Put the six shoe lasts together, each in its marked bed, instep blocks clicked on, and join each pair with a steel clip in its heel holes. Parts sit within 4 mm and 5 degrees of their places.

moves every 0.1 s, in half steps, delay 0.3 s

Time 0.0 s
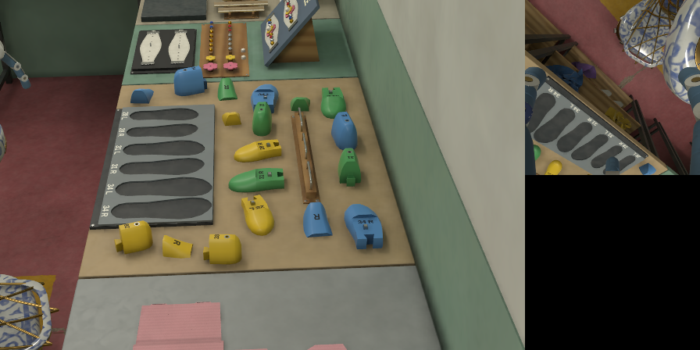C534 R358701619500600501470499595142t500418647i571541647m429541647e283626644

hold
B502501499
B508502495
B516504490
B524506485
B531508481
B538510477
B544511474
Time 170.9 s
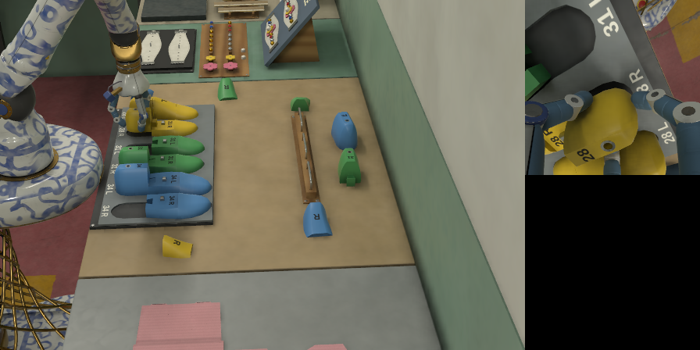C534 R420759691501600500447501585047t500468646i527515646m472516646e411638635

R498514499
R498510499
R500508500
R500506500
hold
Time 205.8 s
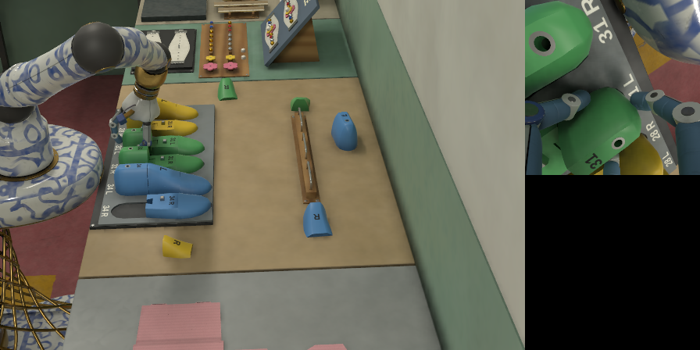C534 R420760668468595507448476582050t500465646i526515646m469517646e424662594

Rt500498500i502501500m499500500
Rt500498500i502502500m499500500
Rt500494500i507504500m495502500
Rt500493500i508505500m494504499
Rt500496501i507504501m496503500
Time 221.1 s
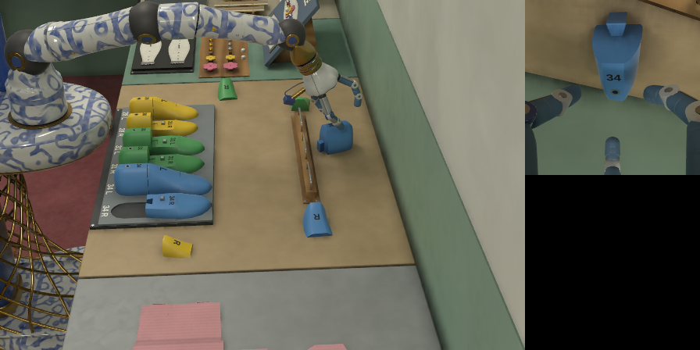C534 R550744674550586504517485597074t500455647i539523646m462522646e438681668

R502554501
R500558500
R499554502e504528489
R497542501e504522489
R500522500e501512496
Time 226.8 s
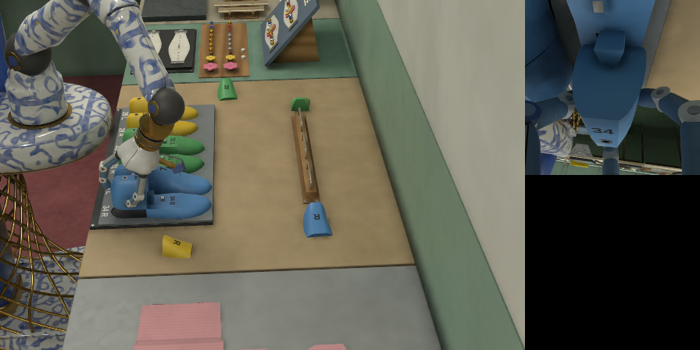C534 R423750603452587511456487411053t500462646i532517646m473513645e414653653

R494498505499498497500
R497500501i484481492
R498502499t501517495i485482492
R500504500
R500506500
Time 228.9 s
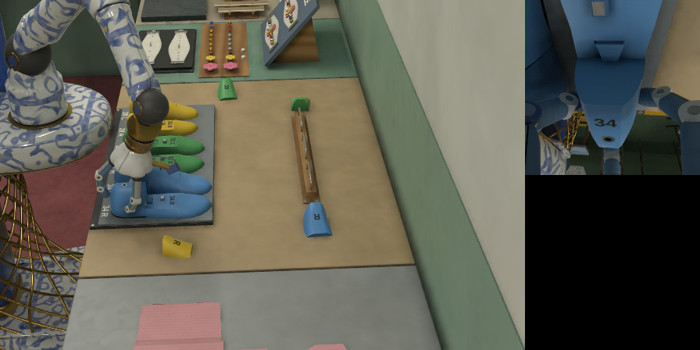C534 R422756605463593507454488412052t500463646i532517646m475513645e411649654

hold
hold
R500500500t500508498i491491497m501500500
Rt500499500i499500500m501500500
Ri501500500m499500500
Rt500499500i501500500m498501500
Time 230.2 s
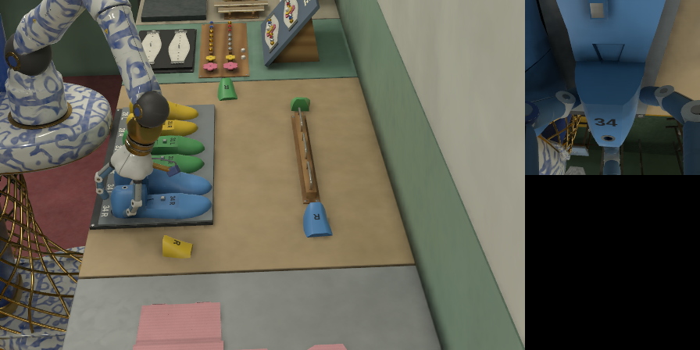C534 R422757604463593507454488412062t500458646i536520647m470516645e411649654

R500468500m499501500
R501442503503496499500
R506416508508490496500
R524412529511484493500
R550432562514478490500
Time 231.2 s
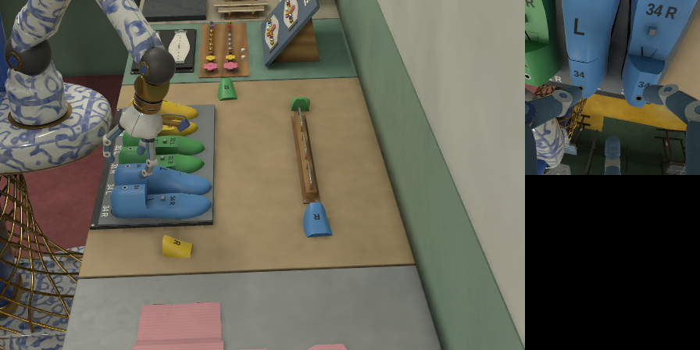C534 R431737616469595510469500405072t500456646i539522647m462522646e403639662

R584500604519462479500
R583500602520460477500
R583500602518458476500
R583500602519458474500
R583502602517458474500e520512504
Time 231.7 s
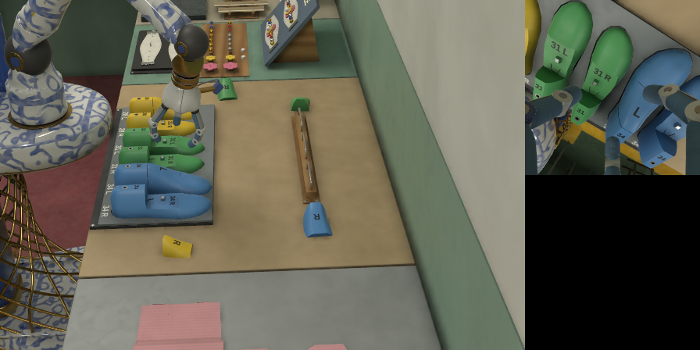C534 R453736642479596516503517402072t500456646i539522647m462522646e405639668

R584502600515456473500
R583500602514456471500
R583500602514458471500
R585502603512458470500
R585502603509458471500
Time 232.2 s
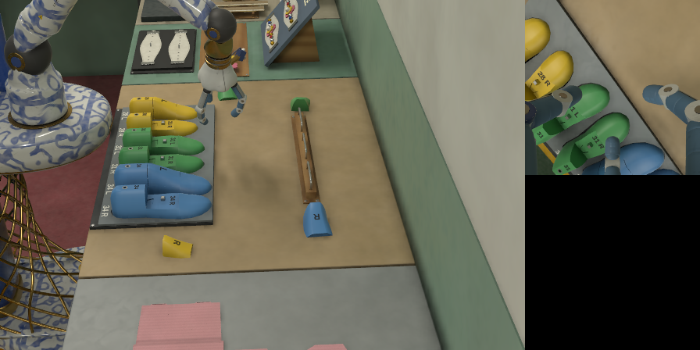C534 R475736668492597524545525414072t500456646i539522647m462522646e410641671

R584502604508458469500
R585502603508460469500
R584502600507464471500
R584502600505466472500
R583502602503468471500
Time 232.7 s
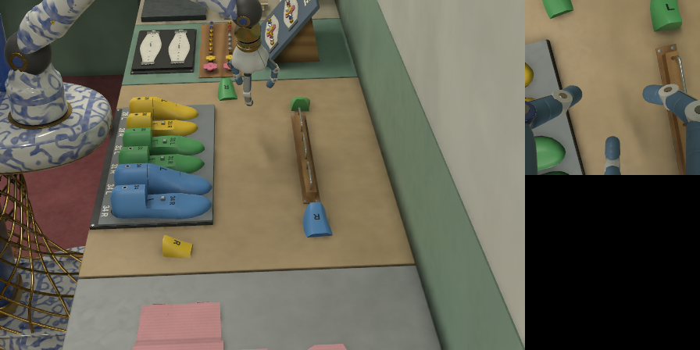C534 R497736695505595532579516440072t500456646i539522647m462522646e419648676

R586506601503470471500
R584512598502472473500
R571536586501476477500
R548570559502482482500
R528584532502488488500
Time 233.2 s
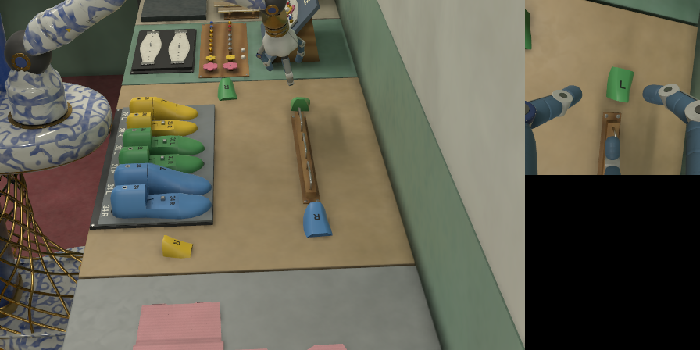C534 R519736721516591538595497468072t500456646i539522647m462522646e432662684

R513570511
R504544501
R501518496
hold
hold
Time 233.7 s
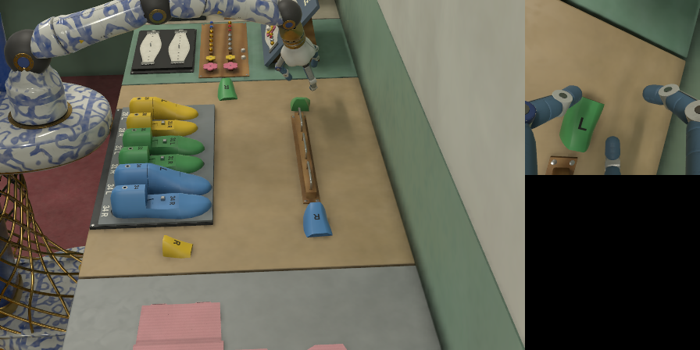C534 R531751735521588542597485483072t500456646i539522647m462522646e440681692

R500500500
R499510497499500497500
R500526494
R499536491499500497500
R499540496
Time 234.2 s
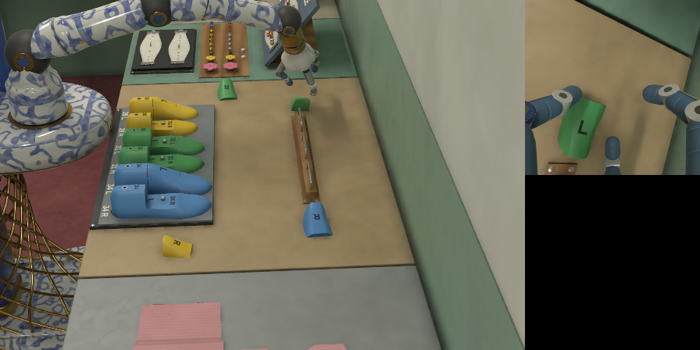C534 R531753735521588542597485482072t500456646i539522647m462522646e440681691

R492528499
R480514502
R470502503
R466498502
R466498502
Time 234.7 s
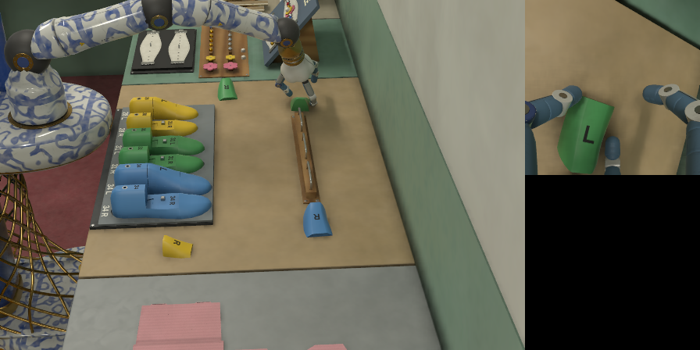C534 R531761734523588541597483483072t500456646i539522647m462522646e441683690

R465498504
R465498506
R465500504
R468500502
R468500502
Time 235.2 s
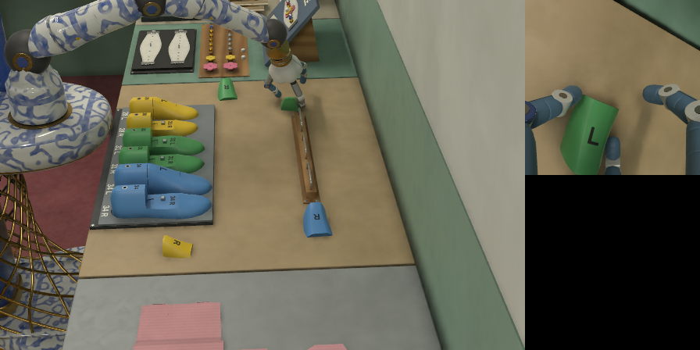C534 R522762735523588541597483482072t500456646i539522647m462522646e437673688

R478498503
R493494502
R504494499
hold
hold
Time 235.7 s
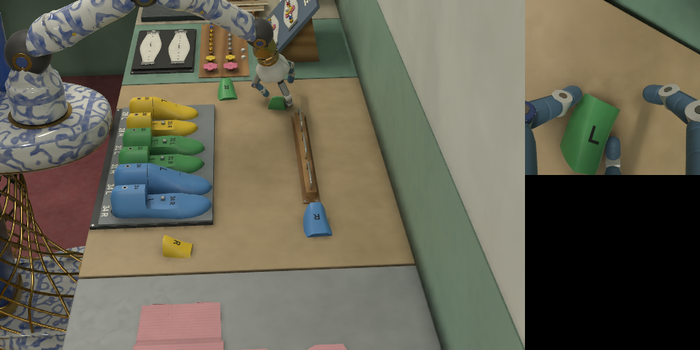C534 R514762736523588541597483483072t500456646i539522647m462522646e434666686

hold
R500486500498498499500i499500500m501499500
R500474500494494500500t500505499i493497499m506496499
R497470497478480503500t500502500i498499500m502499500
R495474494460464506500t500504500i495497500m504497500
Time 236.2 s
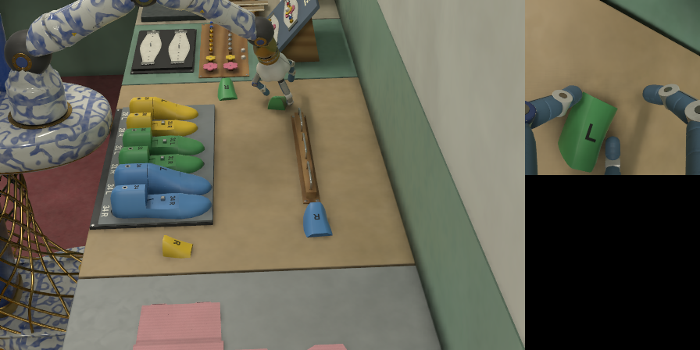C534 R515761736523588541597483483072t500456646i539522647m462522646e434666687

R494482492451454510500t500510499i488493498m512493498
R492492487452454512500t500502500i497498500m503498500
R490504484458458512500t500498501i503502501m497502501
R490508484469466511500i507504501
R495506490481480508500
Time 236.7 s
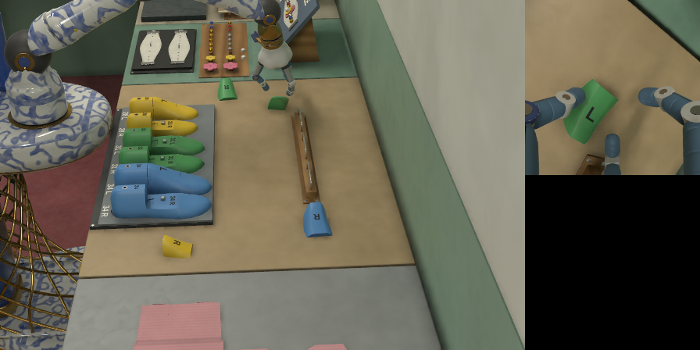C534 R514755734512597523599486508059t500462646i532518646m468518646e434667696

hold
hold
hold
R499518502
R500536500
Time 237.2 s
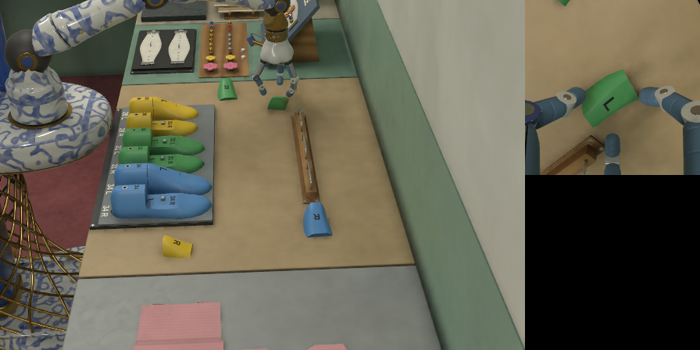C534 R512756730501600502594499534064t500460647i535520647m465520647e437675704

R500544500
R498538499503500499500
R500522500
R500506500500500500500
R500500500
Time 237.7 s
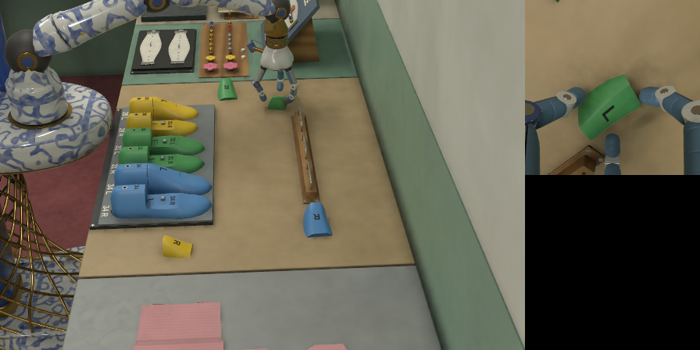C534 R512762730500600502594499534065t500460647i535520646m465520647e438678704

Rt500503500i498499500m503498500
Rt500506500i496498500m505497500
hold
Rt500506500i496498500m505497500
Rt500501500i496497500m501500500
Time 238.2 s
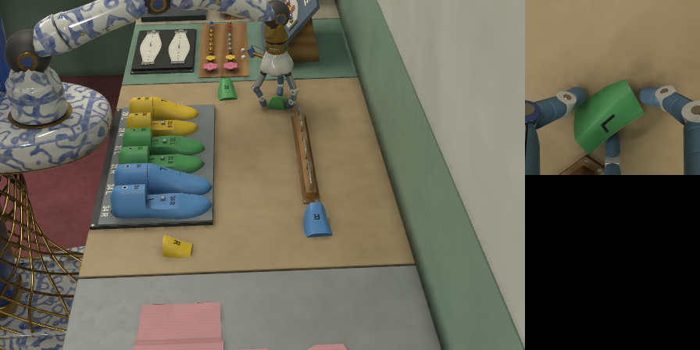C534 R512765730501600502594498534064t500460647i535520647m466520647e438679704

Rt500502500i499499500m502499500
Rt500505499i495497499m506496498
Rt500509497i491495497m511493496
Rt500510496i489494496m513492495
Rt500510497m512492496
hold
Rt500505499i497499500m506494498
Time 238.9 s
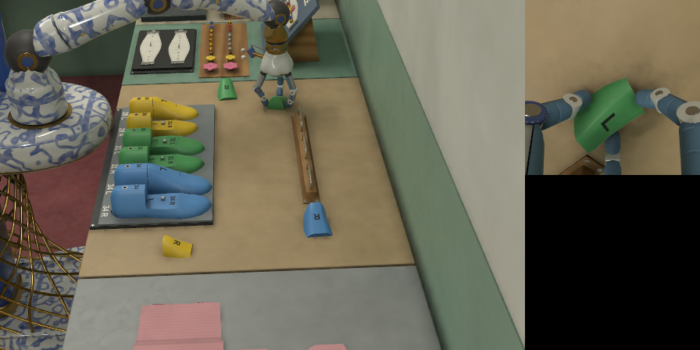C534 R512765730501600502594498534052t500467647i530517646m471518647e438679704

hold
R500498500
R498482499500502500500
R495460494500508500500
R478434478500520500500t500506498m506493498
R456422459500532500500t500507498i497498499m507492497
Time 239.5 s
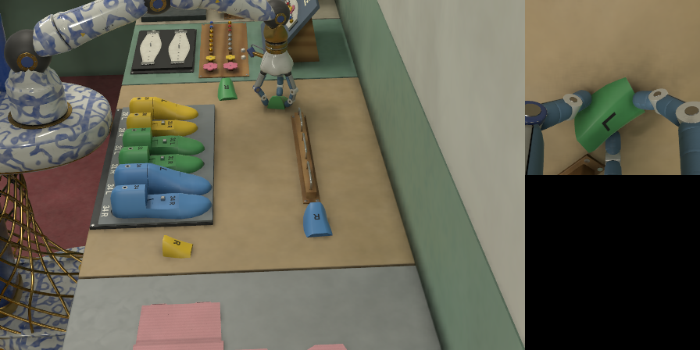C534 R512764730501600503594498534051t500467647i528516645m471518646e438679704

R430438436500544500500t500508498i496498499m509491497
R414462420502552501500t500509497i495497498m510490496
R404482413502558501500e428404456
R403492410499560502500
R401496410499562502500
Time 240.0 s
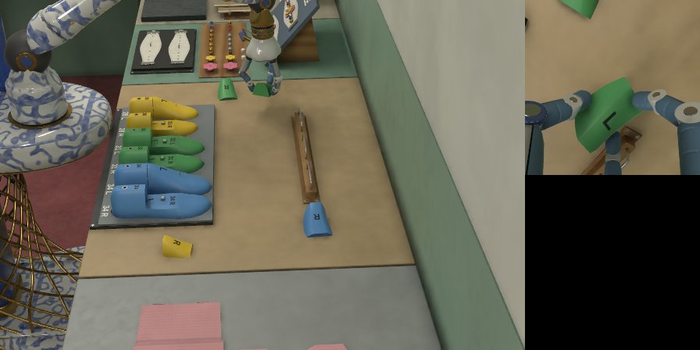C534 R501750721502600503600497508050t500467646i527516646m471517646e429660699

R401498408499564502500
R401498408500564500500i495497499m510489496
R401500410500562500500
R401498410499560502500
R405500411499554502500
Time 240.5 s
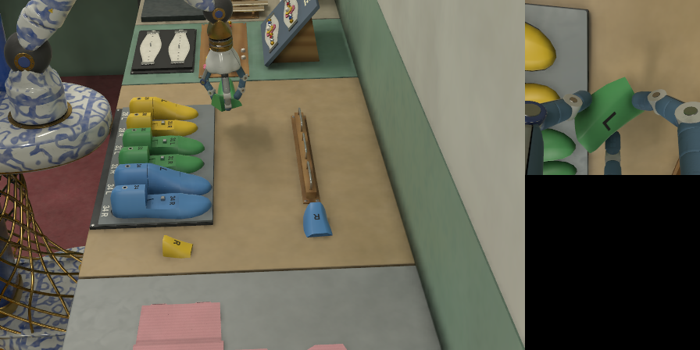C534 R475748698504600502589497455050t500467646i527516645m471517646e410639691

R408504414499546502500
R417508423499536502500
R440514445499522502500
R461518464
R482512484t500510497i497497499m510489496
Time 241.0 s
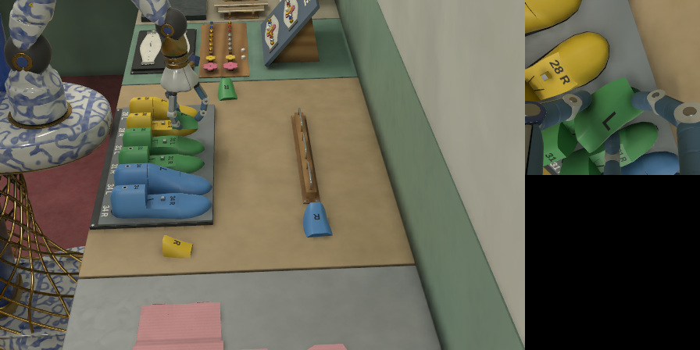C534 R450749676505600500558497419050t500467646i527516646m471517646e392630686

hold
hold
hold
hold
R496502499501500496500
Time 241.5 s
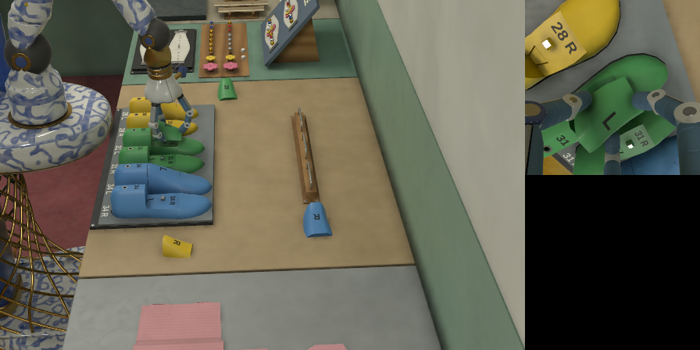C534 R443752670505600500553497415050t500467646i527516646m471517646e389628683

R492504499501500492500
R489504501501500490500
R489504501501500490500
R492504499501500492500
R494504500500498494500
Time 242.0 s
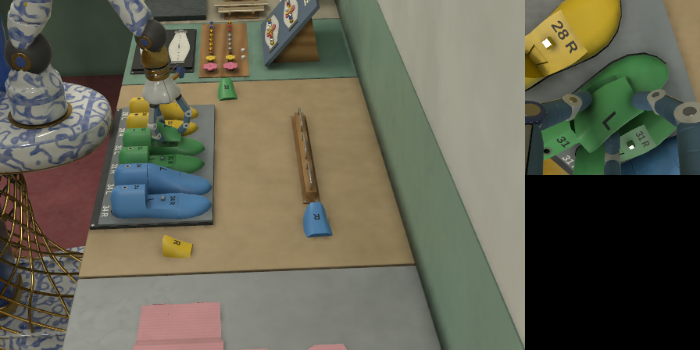C534 R442753670508600500553495415050t500467646i527516646m471517646e388628683

R494506500
R494508500
R496510501
R500510500
R500512500
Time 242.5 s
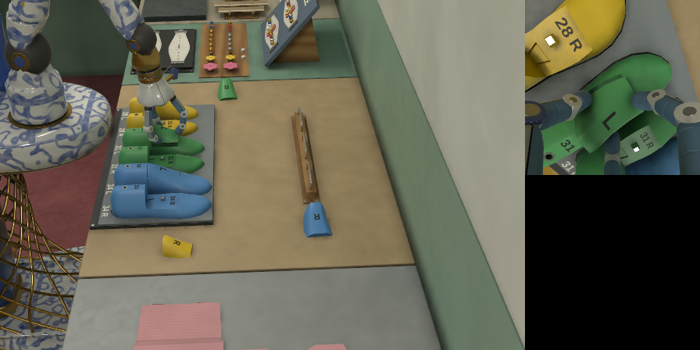C534 R440754670514599500553493416050t500467646i527516646m471517646e385627683

R500512500
hold
Rt499509497i498498499m509489496
hold
hold
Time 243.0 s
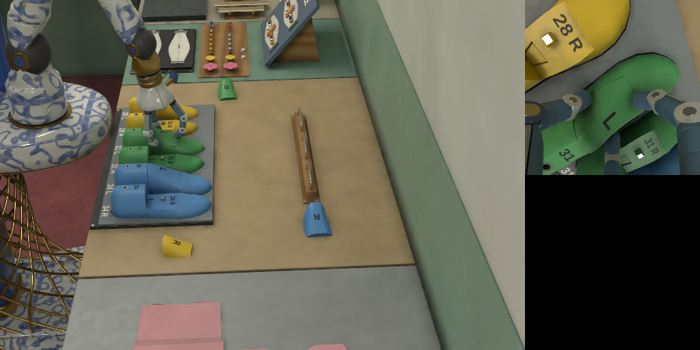C534 R440757670514599500553493416050t500467646i527516646m471517646e388628682

Rt500505499i499499500m504495499
R500502500t500501500i499500500m500500501
Rt500499500i501501500m499500500
Rt500498500i502501500m498500500
Rt500498500i503502500m498500500
Rt500497500i503502500m497501500
Rt500494500i506503500m495502500
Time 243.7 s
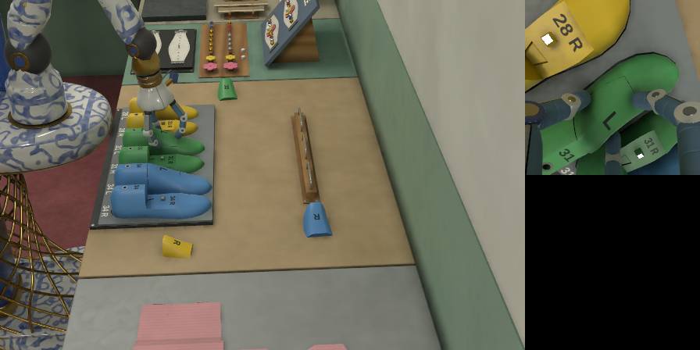C534 R440757670514599500553493416052t500465646i527516646m470518647e388628682

Ri505503500m495502500
Rt500497500i504503501m497502500
R500500500m499501500
R500494500
R500486500499500502500i501500500
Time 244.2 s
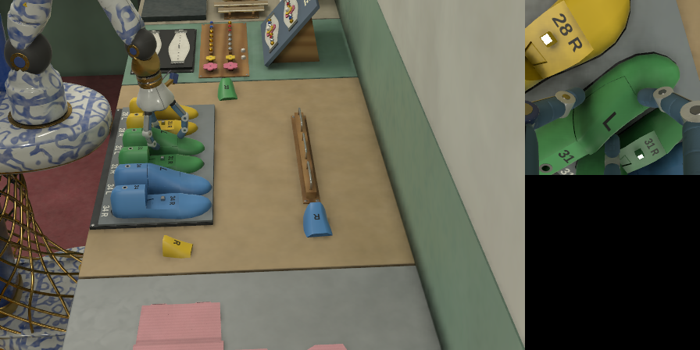C534 R440757670514599500553493416064t500459646i534519646m465520647e388628682

R502478501500500515500
R504476501500500534500
R506476500497500547500t500504500i496497500m504498500
R506476502496502551500
R503482503496502539500t500504500i496498500m504498500
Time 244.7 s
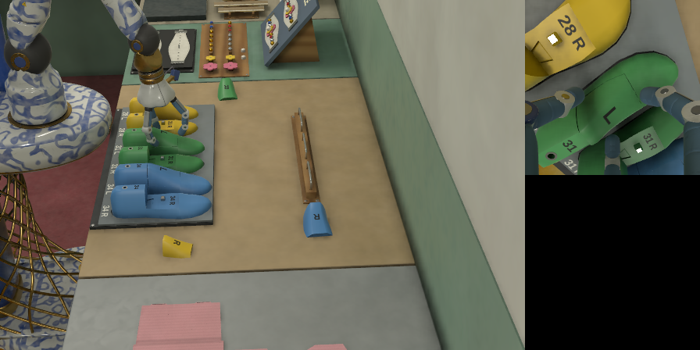C534 R440754670507600500553497416066t500459646i535520647m465520647e387628683

R502492501498500520500t500504500i495498500m504497500
R500498500t500504500i495498500m504497500
Rt500504500i496497500m504497500
Rt500504500i496497500m504498500
Rt500504500i496497500m504498500
